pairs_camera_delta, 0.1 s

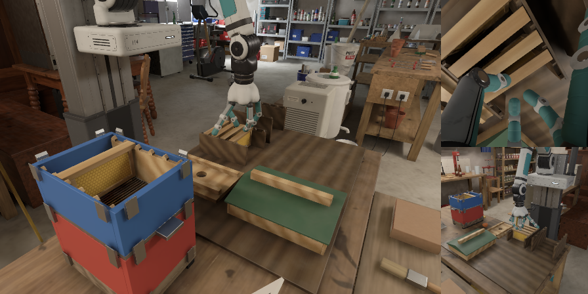R 74 -74 892, 2 84 54, 84 28 -47, 27, tips 0 -22 146, 112 -36 130, 12 17 147, -13 17 147, -113 -36 129. Base. Camera 467, 1 -88 -47

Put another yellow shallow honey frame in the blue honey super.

position x=+0 y=+8 z=+4 rotation rx=+0.2 ry=-0.1 rz=+0.2 grip=+1 thumb thumb_x=+0 thumb_y=+0 thumb_z=+0 index index_x=+2 index_y=+0 index_z=-1 middle middle_x=+1 middle_y=+0 middle_z=+0 ring ring_x=+0 ring_y=+0 ring_z=+0 little little_x=+0 little_y=+0 little_z=+0 | base forward=+0 left=+0 turn_left=+0.0
